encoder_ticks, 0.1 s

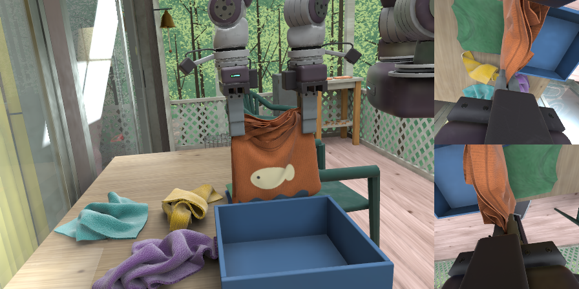R joints -61 33 18 90 0 40 36, 268 186 219, -1 -1 -100, 42 -91 0, 9. L joints 11 14 31 104 0 32 -166, 398 252 228, -1 -1 -100, -43 90 0, 8. Torso joints 800. Base. Camera 186 873 373, 37 -89 -26, -93 -36 -8
1355,2425,2249,3069,2050,2503,2454,9,2168,2212,2395,3230,2053,2410,162,8,800,0,0,2048

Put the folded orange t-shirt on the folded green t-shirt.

1346,2443,2251,3056,2051,2494,2464,5,2180,2220,2405,3232,2047,2390,153,7,800,0,0,2048
